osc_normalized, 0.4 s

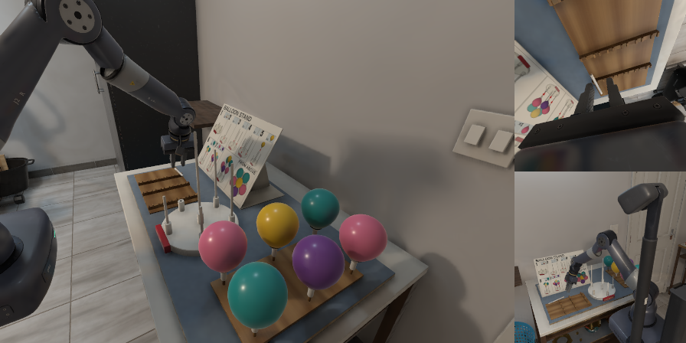R 535 294 949, -2 38 -93, -100 0 2, 26. Base. Camera 321 -549 1340, 50 74 -45, 84 -54 5

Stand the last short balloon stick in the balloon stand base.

[0.115, 0.280, -0.096, 0.295, -0.025, -0.015, 0.53, 0.000, 0.000, 0.000]
